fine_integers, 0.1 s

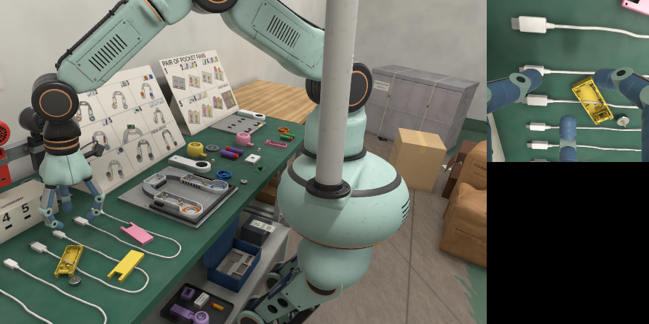R 358 477 870, 1 1 -100, -92 38 0, 55, tips 0 -36 147, 31 18 147, -31 18 147. Base. Camera -218 847 1315, 41 -80 -44, -87 -49 8
35833,47686,87008,-17387,26050,59,5491,0,-3559,14650,3065,1780,14682,-3060,1764,14683,0,0,0

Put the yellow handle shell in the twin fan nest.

35036,48875,86408,-17388,26055,60,5523,0,-3570,14649,3070,1820,14622,-3074,1821,14622,-19,-13,0
